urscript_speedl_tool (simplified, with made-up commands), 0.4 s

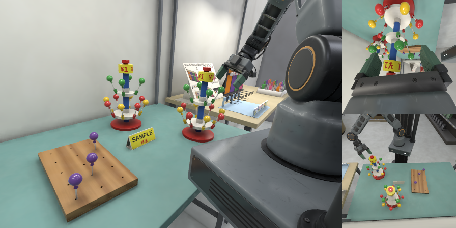R 253 102 770, -53 84 -13, 51 19 -84, 94. Base. Camera 365, 2 34 94, 100 -7 0

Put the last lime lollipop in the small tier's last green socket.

speedl(in_tool([0.000, 0.002, -0.177, 0.00, 0.00, 0.00]), a=5)
rq_move(0)
set_base([0.000, 0.000, 0.000])
